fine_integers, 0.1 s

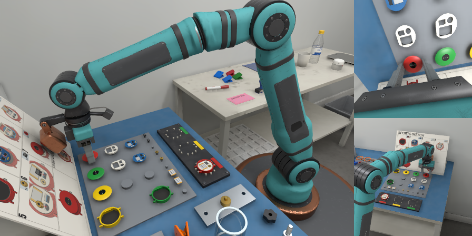R 824 -90 829, 0 0 -100, -20 98 0, 48. Camera 707 527 1302, -23 -82 -53, -96 29 -3
82404,-9020,82895,3130,-31232,33,4821

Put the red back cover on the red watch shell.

80137,-7912,85737,3129,-31242,34,4534
